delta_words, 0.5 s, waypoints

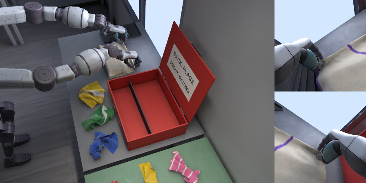R -31 1222 1221, 16 98 6, 93 -17 33, 16, tips 21 40 153, 30 76 155, 6 76 155. L -120 1224 1488, 15 99 6, -94 16 -31, 12, tips 22 -42 153, 30 -74 154, 6 -75 155. Base. Camera 1254, 0 78 63, 100 0 0

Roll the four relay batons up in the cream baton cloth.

R right 4 up 7 away 3 open 15t500491500i500509500m500509500 L right 5 up 7 away 1 tipaway 0 open 20t499511500i500489500m500489500 B500500500
